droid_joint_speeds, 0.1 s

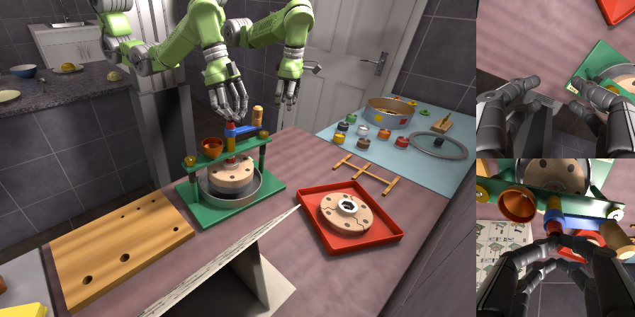R joints -11 -6 80 51 43 -127 -40, 595 -103 286, 39 4 -92, -10 100 0, 0, tips 17 -3 145, 18 11 147, -18 6 147, -18 -5 147. L joints -6 12 79 21 122 145 -117, 576 145 252, 0 0 -100, 42 -91 0, 38, tips 19 27 146, 18 -28 146, -18 -27 146, -18 27 146. Torso joints 815. Base. Camera 1062 -488 590, -61 52 -59, 65 76 1

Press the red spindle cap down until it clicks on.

[0.00, -0.01, -0.04, 0.01, -0.03, 0.05, -0.03, 1.00, 0.000, 0.000, 0.000, 0.000, 0.000, 0.000, 0.000, 0.000, 0.000, 0.000, 0.000, 0.000, 0.00, 0.01, -0.01, 0.00, 0.00, 0.00, 0.00, 0.70, 0.000, 0.000, 0.000, 0.000, 0.000, 0.000, 0.000, 0.000, 0.000, 0.000, 0.000, 0.000, -0.001, 0.000, 0.000, 0.00]
